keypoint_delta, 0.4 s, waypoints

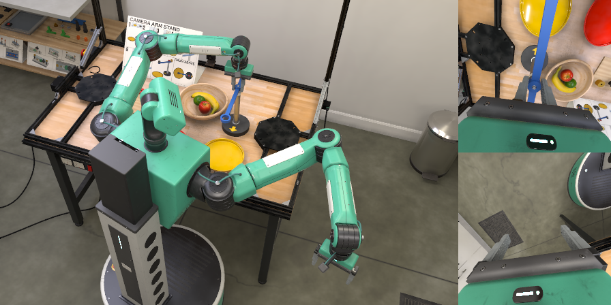R 381 1399 730, 0 100 0, -84 0 55, 110. L 85 1340 1544, 0 100 0, -96 0 28, 26. Base. Camera 1584, 3 75 66, 100 -4 0

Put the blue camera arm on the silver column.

R500500500500500500500500500 L500514500525499492475499506
